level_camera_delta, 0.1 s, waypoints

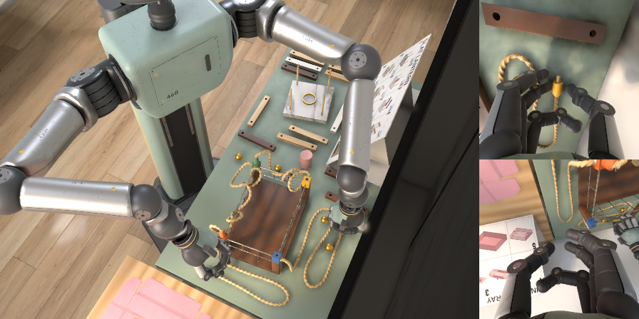R -115 1212 441, 44 89 -12, 51 -14 85, 15, tips 0 -16 145, 23 20 147, 0 17 147, -23 -21 97. L 227 1424 628, 1 100 3, 90 0 -43, 22, tips 0 20 145, 23 -25 146, 0 -19 147, -23 22 97. Base. Camera 1442, -5 85 52, 100 6 0

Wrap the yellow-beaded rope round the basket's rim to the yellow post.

R500500500500500500499t500500500i500500500m500500500r500500501 L500500500500500500490t500496500i500502500m500506500r500500501 B500500500
